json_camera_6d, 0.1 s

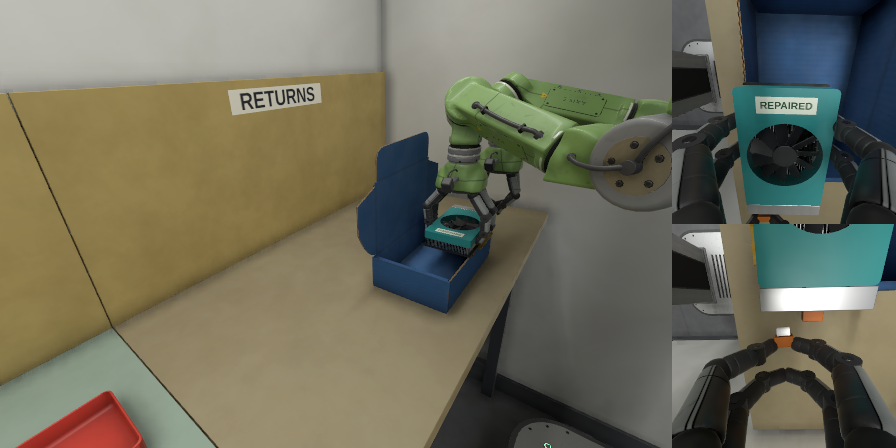R 387 -43 787, 7 91 41, -78 -21 60, 12, tips 18 -13 145, 18 15 145, -18 5 141, -18 -3 141. L 259 12 687, 7 91 41, -77 -21 60, 89, tips 19 54 147, 18 -51 147, -18 -51 146, -18 54 147. Base. Camera 1207, -7 -91 -41
{"right": {"position": [0.387, -0.043, 0.787], "rotation": [-0.626, 0.363, -0.691, -0.777, -0.206, 0.595], "gripper": 0.012, "thumb": [0.018, -0.013, 0.145], "index": [0.018, 0.015, 0.145], "middle": [-0.018, 0.005, 0.141], "ring": [-0.018, -0.003, 0.141]}, "left": {"position": [0.259, 0.012, 0.687], "rotation": [-0.633, 0.358, -0.687, -0.771, -0.212, 0.600], "gripper": 0.089, "thumb": [0.019, 0.054, 0.147], "index": [0.018, -0.051, 0.147], "middle": [-0.018, -0.051, 0.146], "ring": [-0.018, 0.054, 0.147]}, "base": [0.000, 0.000, 0.000]}

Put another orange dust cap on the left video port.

{"right": {"position": [0.386, -0.042, 0.786], "rotation": [-0.633, 0.353, -0.689, -0.771, -0.211, 0.600], "gripper": 0.000, "thumb": [0.018, 0.028, 0.115], "index": [0.018, -0.040, 0.095], "middle": [-0.018, -0.038, 0.101], "ring": [-0.018, 0.040, 0.100]}, "left": {"position": [0.259, 0.012, 0.687], "rotation": [-0.633, 0.354, -0.689, -0.772, -0.219, 0.597], "gripper": 0.074, "thumb": [0.019, 0.021, 0.144], "index": [0.016, -0.003, 0.137], "middle": [-0.020, -0.003, 0.136], "ring": [-0.020, 0.004, 0.138]}, "base": [0.000, 0.000, 0.000]}
